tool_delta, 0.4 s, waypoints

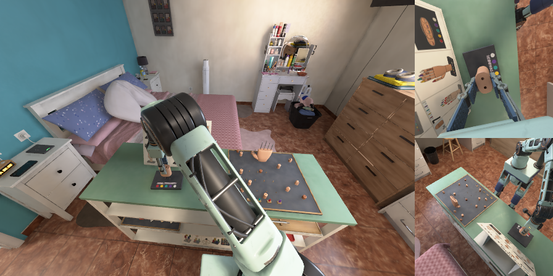R -226 601 470, 0 100 -1, -1 -1 -100, 36. Base. Camera 1543, 0 65 76, 100 0 0

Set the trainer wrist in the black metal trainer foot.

R499501543501501499491 B499500500
